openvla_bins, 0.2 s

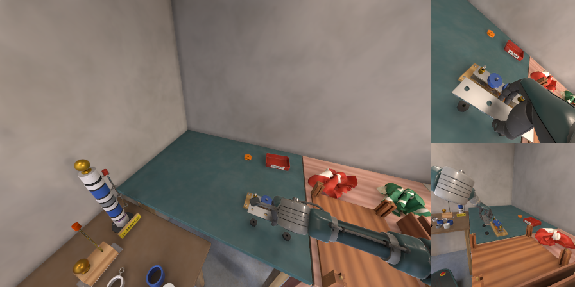R 234 293 574, 0 82 57, 40 -52 75, 36, tips 15 20 124, 24 71 125, 6 71 125, -10 42 56, -22 42 51. Base. Camera 1453, 0 -82 -57

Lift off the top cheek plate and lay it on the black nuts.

127 153 142 128 128 128 55 128 128 128 128 128 128 128 128 128 128 128 128 128 128 128 128 128 128
